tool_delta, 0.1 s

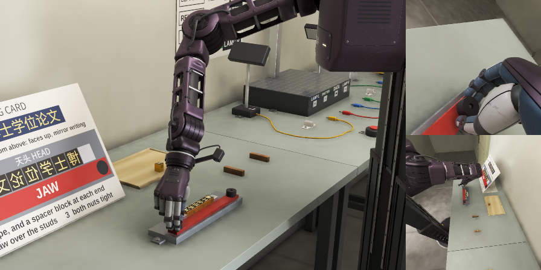R -39 610 1263, 0 100 0, -27 0 -96, 24, tips 13 21 105, 20 58 105, 5 57 105, -8 33 56, -18 33 50. Base. Camera 1448, 1 31 95, 100 -3 0

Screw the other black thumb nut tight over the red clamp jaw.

R485508500500500500499t501500500i500500500m500500500r500500500l500500499 B500500500
